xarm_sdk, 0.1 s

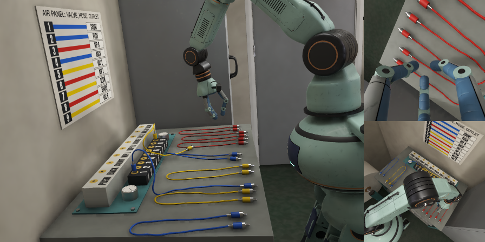R 347 -278 936, -26 -1 -97, 96 7 -26, 24, tips 0 -20 147, 18 10 147, -18 10 146. Base. Camera 253 1000 1271, 18 -95 -26, -98 -16 -11
arm.set_servo_cartesian([347.0, -278.4, 936.3, -165.0, -0.5, 94.2])
arm.set_gripper_position(145)
arm.move_thumb(0.0, -19.7, 146.6)
arm.move_index(17.6, 10.1, 146.7)
arm.move_middle(-17.6, 10.1, 146.5)
base.move(0.0, 0.0, 0.0)

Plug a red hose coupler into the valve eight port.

arm.set_servo_cartesian([327.6, -310.3, 916.8, -163.9, 0.1, 89.4])
arm.set_gripper_position(146)
arm.move_thumb(0.0, -19.4, 146.0)
arm.move_index(17.4, 9.9, 146.7)
arm.move_middle(-17.9, 10.4, 146.1)
